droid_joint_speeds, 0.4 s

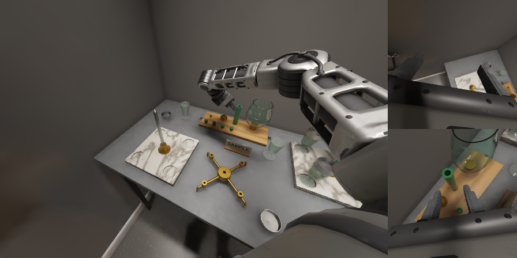R joints 95 31 -118 63 67 -93 122, 570 -394 159, 3 -70 -71, -100 -4 0, 44. L joints 150 42 -107 97 94 -92 65, 472 234 546, 67 21 -71, 29 -96 0, 110. Torso joints 482. Base. Head -20 43. Camera 118 -29 510, 69 -25 -68, -35 -94 0

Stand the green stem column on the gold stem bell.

[-0.03, -0.05, 0.02, -0.26, 0.05, 0.00, -0.10, 0.60, 0.00, -0.01, 0.00, -0.01, 0.00, 0.00, -0.01, 0.00, -0.003, 0.000, 0.000, 0.000, 0.00, 0.00]
